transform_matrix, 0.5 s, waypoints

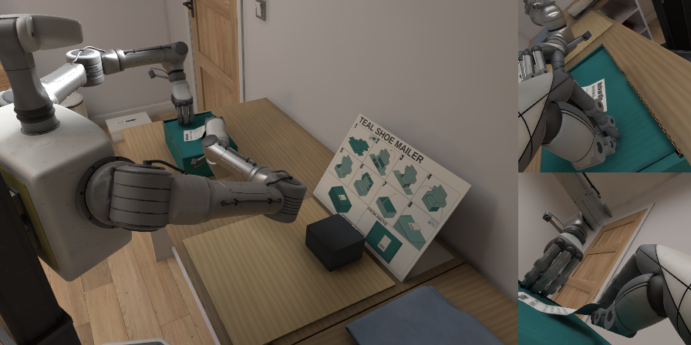R 681 193 132, 59 66 -47, 31 35 88, 0, tips 17 43 135, 18 58 136, 7 47 80, -11 43 71. L 682 347 111, 0 -1 -100, 46 89 -1, 0, tips 18 -44 132, 26 -54 135, 6 -52 134, -11 -55 131. Base. Camera -234 -761 857, 64 51 -57, 62 -78 0
right matrix: -0.743 0.312 0.592 0.681 0.669 0.350 0.656 0.193 -0.003 0.883 -0.469 0.132; gripper: 0.000; thumb: 0.017 0.043 0.135; index: 0.018 0.058 0.136; middle: 0.007 0.047 0.080; ring: -0.011 0.043 0.071
left matrix: -0.889 0.458 -0.002 0.682 0.458 0.889 -0.006 0.347 -0.001 -0.006 -1.000 0.111; gripper: 0.000; thumb: 0.018 -0.044 0.132; index: 0.026 -0.054 0.135; middle: 0.006 -0.052 0.134; ring: -0.011 -0.055 0.131
base: 0.000 0.000 0.000

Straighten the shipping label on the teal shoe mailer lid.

right matrix: -0.697 0.102 0.710 0.667 0.639 0.536 0.551 0.206 -0.324 0.838 -0.439 0.151; thumb: 0.017 0.048 0.133; index: 0.019 0.052 0.134; middle: 0.007 0.047 0.075; ring: -0.011 0.043 0.067
left matrix: -0.889 0.457 0.000 0.682 0.457 0.889 -0.004 0.347 -0.002 -0.003 -1.000 0.100; gripper: 0.001; index: 0.027 -0.057 0.136; middle: 0.007 -0.054 0.135
